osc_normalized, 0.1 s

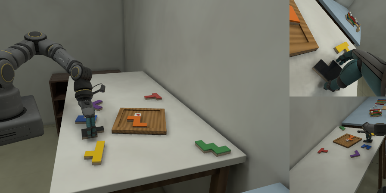R 327 -193 801, 0 0 -100, -25 -97 0, 63, tips 13 2 105, 18 77 106, 3 78 105. Base. Camera 134 -873 1188, 50 79 -35, 85 -53 0

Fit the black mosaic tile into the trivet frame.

[0.000, 0.000, 0.000, 0.000, 0.000, 0.000, -0.37, 0.000, 0.006, 0.000, 0.000, -0.009, 0.000, 0.000, -0.006, 0.000, 0.000, 0.000, 0.000]
